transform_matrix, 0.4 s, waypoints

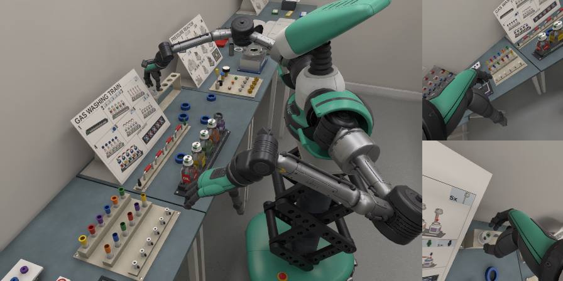R 667 -419 147, 0 0 -100, 71 -70 -1, 42, tips 15 18 125, 24 75 125, 6 75 125, -10 41 66, -21 39 60. L 378 433 298, -1 0 -100, -94 34 1, 96, tips 15 12 123, 21 -106 124, 4 -106 125, -13 -107 122, -28 -104 102. Base. Camera 375 967 908, 2 -79 -62, -100 -1 -2
right matrix: 0.703 0.711 -0.005 0.667 0.711 -0.703 0.003 -0.419 -0.002 -0.005 -1.000 0.147; gripper: 0.042; thumb: 0.015 0.018 0.125; index: 0.024 0.075 0.125; middle: 0.006 0.075 0.125; ring: -0.010 0.041 0.066; little: -0.021 0.039 0.060
left matrix: -0.339 -0.941 -0.009 0.378 -0.941 0.339 -0.003 0.433 0.006 0.008 -1.000 0.298; gripper: 0.096; thumb: 0.015 0.012 0.123; index: 0.021 -0.106 0.124; middle: 0.004 -0.106 0.125; ring: -0.013 -0.107 0.122; little: -0.028 -0.104 0.102
base: 0.000 0.000 0.000

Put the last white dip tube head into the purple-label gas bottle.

right matrix: 0.703 0.711 -0.001 0.668 0.711 -0.703 -0.001 -0.418 -0.002 0.000 -1.000 0.145; thumb: 0.015 0.019 0.125; index: 0.023 0.075 0.126; ring: -0.010 0.041 0.065
left matrix: -0.339 -0.941 -0.009 0.378 -0.941 0.339 -0.004 0.433 0.006 0.007 -1.000 0.298
